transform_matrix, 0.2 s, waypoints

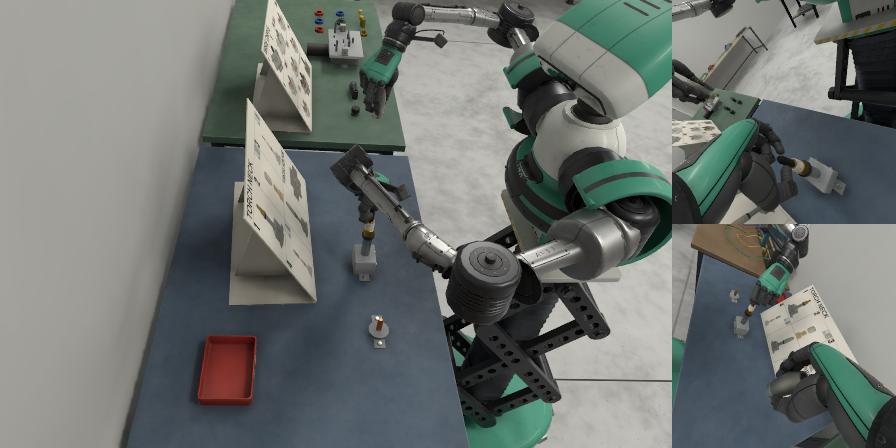R 375 -294 265, 1 1 -100, 58 81 1, 21, tips 15 29 124, 23 65 125, 6 65 125, -10 43 56, -22 42 51. L 402 -4 169, 0 -1 -100, 53 85 0, 9, tips 18 -30 106, 18 -64 108, 6 -44 74, -10 -40 66, -21 -39 60. Base. Camera 570 862 973, -8 -72 -69, -100 3 8
right matrix: -0.813 0.582 0.010 0.375 0.582 0.813 0.008 -0.294 -0.003 0.012 -1.000 0.265; gripper: 0.021; thumb: 0.015 0.029 0.124; index: 0.023 0.065 0.125; middle: 0.006 0.065 0.125; ring: -0.010 0.043 0.056; little: -0.022 0.042 0.051
left matrix: -0.846 0.533 0.004 0.402 0.533 0.846 -0.005 -0.004 -0.006 -0.002 -1.000 0.169; gripper: 0.009; thumb: 0.018 -0.030 0.106; index: 0.018 -0.064 0.108; middle: 0.006 -0.044 0.074; ring: -0.010 -0.040 0.066; little: -0.021 -0.039 0.060
base: 0.000 0.000 0.000

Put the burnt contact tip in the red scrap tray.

right matrix: -0.813 0.582 0.009 0.374 0.582 0.813 0.009 -0.294 -0.002 0.013 -1.000 0.265; gripper: 0.006; thumb: 0.017 0.046 0.119; index: 0.022 0.055 0.122; middle: 0.006 0.058 0.122; ring: -0.010 0.042 0.056
left matrix: -0.466 0.885 0.005 0.401 0.885 0.466 0.003 -0.006 0.000 0.006 -1.000 0.168; ring: -0.010 -0.040 0.065; little: -0.021 -0.039 0.059
